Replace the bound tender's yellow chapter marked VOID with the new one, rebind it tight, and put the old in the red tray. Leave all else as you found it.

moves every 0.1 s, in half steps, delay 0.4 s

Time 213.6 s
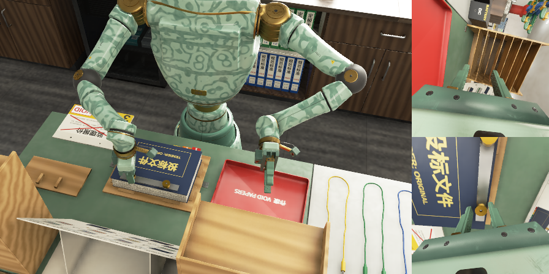C549 R442770442501600501519501402035e404720504 L549750416489519403496402481050e614701484

R502498501500384500500
R500500500500384500500
R499500502500382500500e508512502
R499498502502384501500
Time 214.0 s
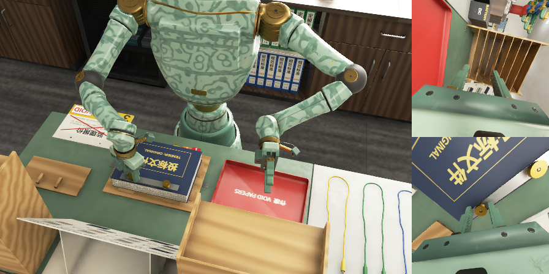C549 R442769442501600501588500452035e405722504 L548750416489519403496402481050e614701484

R500498500502384501500
R500498500501384498500
R500500500501384498500e509514505
R500500500500384500500
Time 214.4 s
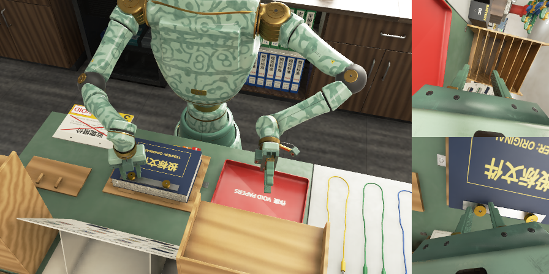C549 R442769442500600501592500538035e407724505 L548750416489519403496402481050e614701484

R502498501500384500500
R499498502500384500500
R499500502500384500500e509512505
R500498500500384500500
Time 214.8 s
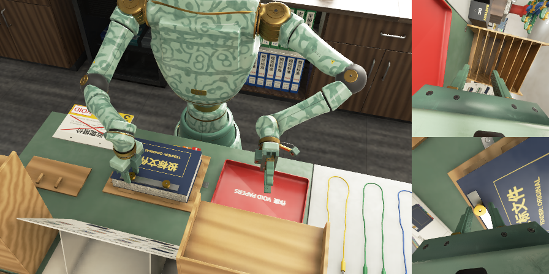C549 R442769442500600501529499596035e408726505 L548751416489519403496402481050e614701484

R500498500500382500500
R500498500501382498500
R502498501501384498500e510510503
R499500502500384500500
